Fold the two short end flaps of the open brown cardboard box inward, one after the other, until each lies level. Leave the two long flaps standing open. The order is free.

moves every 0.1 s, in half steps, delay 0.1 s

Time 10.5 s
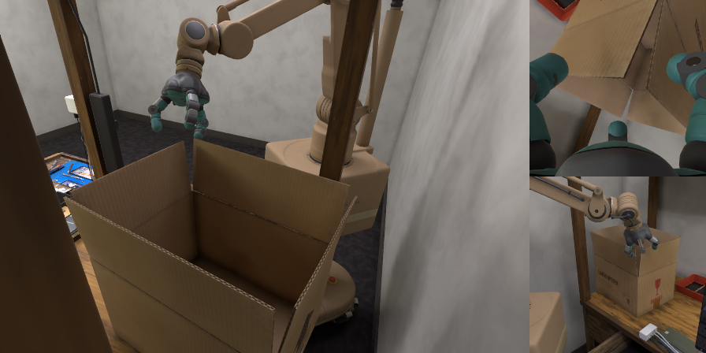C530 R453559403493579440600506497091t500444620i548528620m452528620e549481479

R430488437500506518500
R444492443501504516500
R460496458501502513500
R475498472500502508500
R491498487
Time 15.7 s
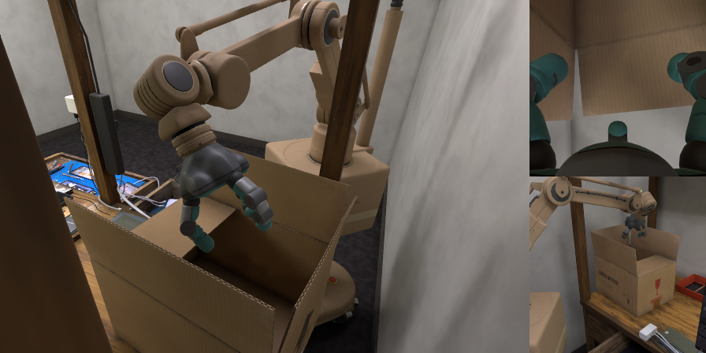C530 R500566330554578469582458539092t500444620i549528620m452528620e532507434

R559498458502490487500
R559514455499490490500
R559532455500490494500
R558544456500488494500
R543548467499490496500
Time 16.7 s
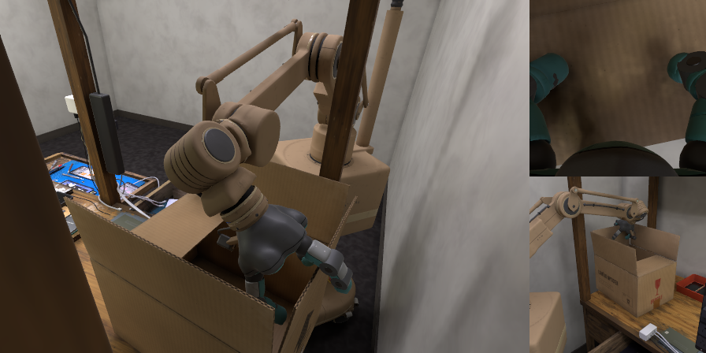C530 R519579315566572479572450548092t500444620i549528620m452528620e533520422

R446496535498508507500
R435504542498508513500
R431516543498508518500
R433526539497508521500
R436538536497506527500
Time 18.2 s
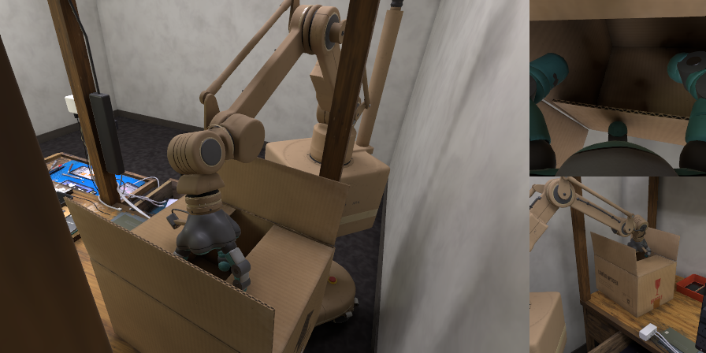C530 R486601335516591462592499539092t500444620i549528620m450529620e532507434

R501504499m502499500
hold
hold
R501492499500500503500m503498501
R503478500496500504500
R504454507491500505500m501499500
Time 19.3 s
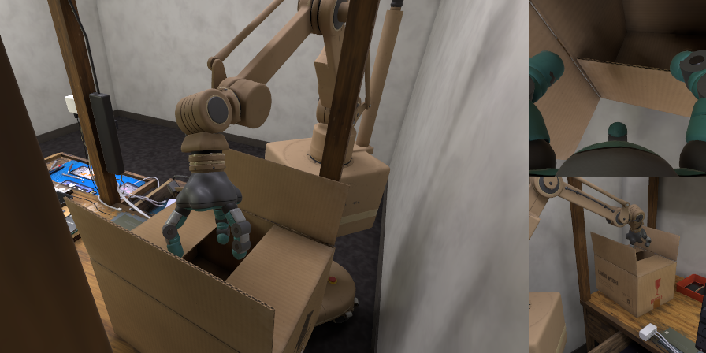C530 R483581341510586450593509534103t500437620i553531620m447531620e539493449

R449440569490514504500t500489500i511506500m489506500
R442450573493516504500t500489499i511506499m489506499
R437458573494518505500t500493500i508505499m492505499
R431464573494518505500t500495500
R428470573494518505500t500497500m498501500
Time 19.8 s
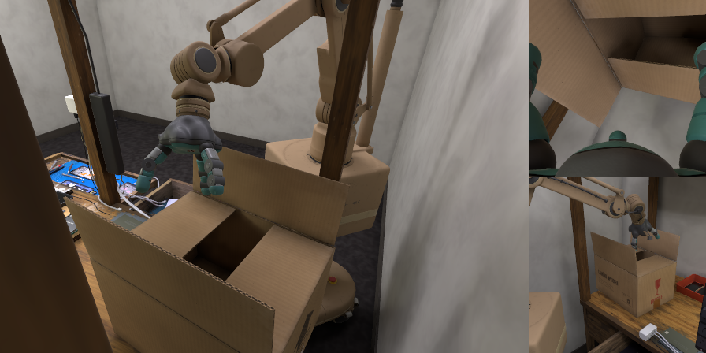C530 R468566360498582443597515519133t500422619i569540619m431540619e542486463

R425474572494518505500
R424478571497518505500
R421478568498520507500
R420480566498520507500
R423482567498518507500
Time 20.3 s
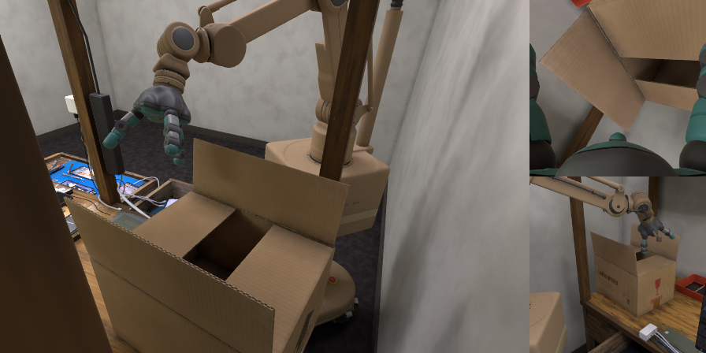C530 R447559380484579441598521502133t500419619i570540619m430540619e540485470

R430484557500516506500
R441486548500514506500
R458490535500510506500
R475494520500506503500
R488496508
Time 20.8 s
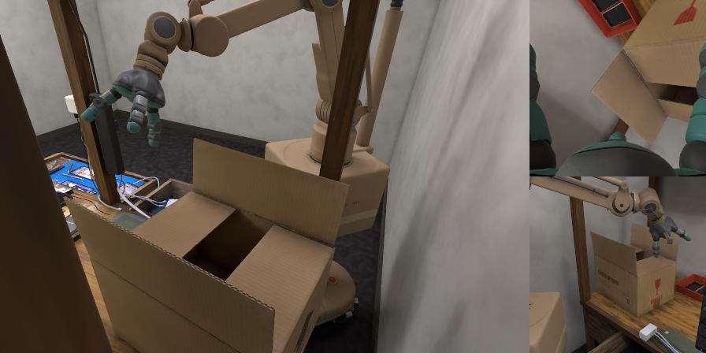C530 R431556393473578443596525490133t500419619i569540619m430540619e538486472

hold
hold
hold
hold
hold
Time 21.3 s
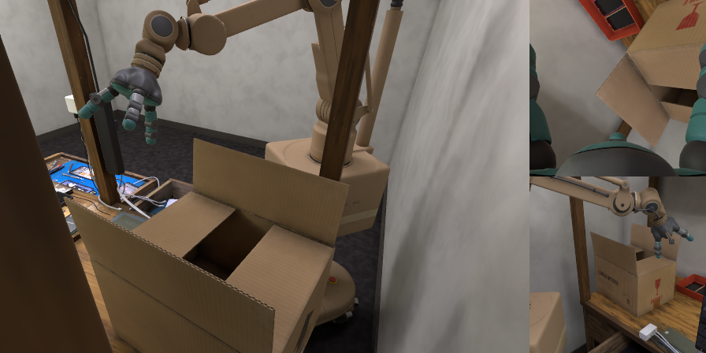C530 R430556393473578443596525489133t500419619i569540619m430540619e537486472

hold
hold
hold
hold
hold
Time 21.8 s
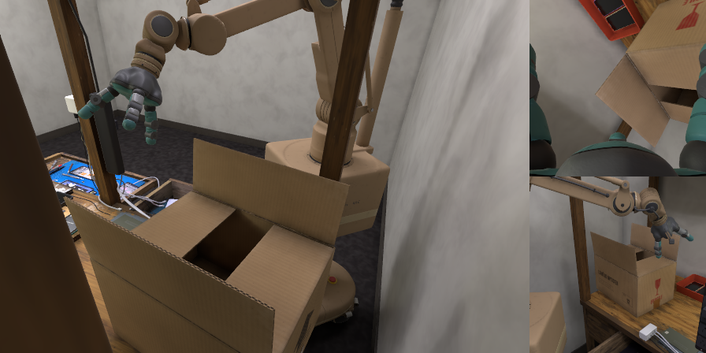C530 R430556393473578443596525489133t500419619i569540619m430540619e537486472

done
